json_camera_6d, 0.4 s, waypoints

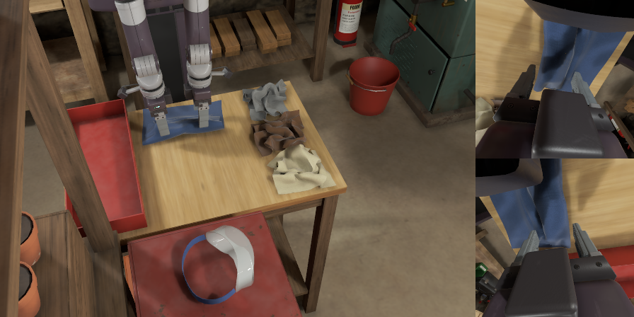R -229 -109 1497, 9 66 75, 25 71 -65, 70. L -114 -135 1517, -3 70 71, -24 -69 68, 74. Base. Camera 1874, -3 -68 -74
{"right": {"position": [-0.229, -0.109, 1.497], "rotation": [0.964, -0.244, 0.103, 0.251, 0.715, -0.653], "gripper": 0.070}, "left": {"position": [-0.114, -0.135, 1.517], "rotation": [-0.969, 0.155, -0.192, -0.245, -0.694, 0.677], "gripper": 0.074}, "base": [0.000, 0.000, 0.000]}

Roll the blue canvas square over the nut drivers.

{"right": {"position": [-0.229, -0.094, 1.513], "rotation": [0.963, -0.250, 0.096, 0.250, 0.713, -0.655], "gripper": 0.070}, "left": {"position": [-0.113, -0.120, 1.533], "rotation": [-0.969, 0.153, -0.195, -0.245, -0.705, 0.665], "gripper": 0.074}, "base": [0.000, 0.000, 0.000]}
